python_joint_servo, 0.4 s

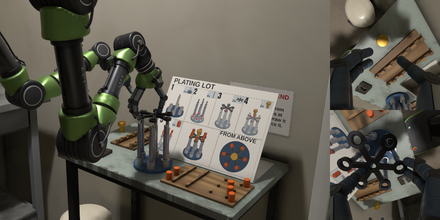R joints -16 2 133 -22 -100 -156, 456 -156 1029, -1 0 -100, -94 33 1, 66, tips 0 -42 145, 12 41 147, -12 41 146. L joints -3 20 94 30 -80 138, 638 135 962, 7 -5 -100, 67 -74 8, 43, tips 0 31 146, 12 -30 147, -12 -30 147. Torso joints 669. Camera -467 -916 1389, 77 58 -28, 61 -80 3
right.servo_j([-0.280, 0.039, 2.321, -0.388, -1.751, -2.720])
right.gripper.move(0.066)
right.move_thumb(0.000, -0.042, 0.145)
right.move_index(0.012, 0.041, 0.147)
right.move_middle(-0.012, 0.041, 0.146)
left.servo_j([-0.048, 0.351, 1.648, 0.515, -1.399, 2.416])
left.gripper.move(0.043)
left.move_thumb(0.000, 0.031, 0.146)
left.move_index(0.012, -0.030, 0.147)
left.move_middle(-0.012, -0.030, 0.147)
torso.move(0.669)

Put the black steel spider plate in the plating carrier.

right.servo_j([-0.292, 0.018, 2.309, -0.385, -1.721, -2.702])
right.gripper.move(0.051)
right.move_thumb(0.000, -0.010, 0.137)
right.move_index(0.012, 0.013, 0.141)
right.move_middle(-0.012, 0.014, 0.141)
left.gripper.move(0.044)
left.move_middle(-0.012, -0.029, 0.147)
